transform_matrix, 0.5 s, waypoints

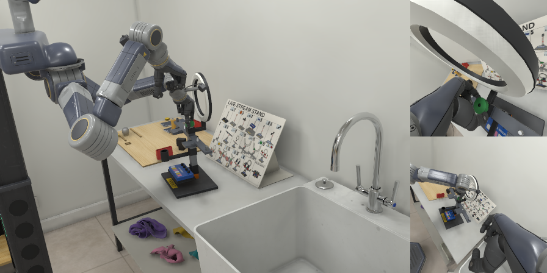R 347 -333 492, -7 16 -98, 91 42 0, 23, tips 16 20 107, 17 74 107, 6 43 74, -10 40 66, -22 39 59. L 581 -17 269, 0 0 -100, -69 -73 0, 19, tips 16 -23 124, 15 -70 125, 7 -43 69, -10 -40 62, -21 -39 56. Base. Camera -167 -1476 828, 45 82 -36, 86 -51 -8
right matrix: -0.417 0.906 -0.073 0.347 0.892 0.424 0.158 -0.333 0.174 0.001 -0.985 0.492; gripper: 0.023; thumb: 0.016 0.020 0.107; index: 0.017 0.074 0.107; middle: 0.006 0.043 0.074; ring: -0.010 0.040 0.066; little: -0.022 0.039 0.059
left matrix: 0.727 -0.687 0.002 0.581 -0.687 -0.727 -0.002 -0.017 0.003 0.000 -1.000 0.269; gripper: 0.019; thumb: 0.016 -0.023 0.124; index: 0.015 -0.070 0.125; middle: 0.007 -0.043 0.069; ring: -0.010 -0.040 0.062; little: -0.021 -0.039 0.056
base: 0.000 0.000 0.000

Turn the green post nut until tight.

right matrix: -0.418 0.906 -0.073 0.347 0.892 0.424 0.156 -0.332 0.172 0.000 -0.985 0.492; thumb: 0.016 0.021 0.107; middle: 0.006 0.044 0.074; little: -0.021 0.039 0.059
left matrix: -0.017 -1.000 0.004 0.581 -1.000 0.017 -0.005 -0.016 0.005 -0.004 -1.000 0.270; thumb: 0.016 -0.022 0.124; index: 0.015 -0.071 0.125; middle: 0.006 -0.043 0.068; little: -0.021 -0.039 0.055
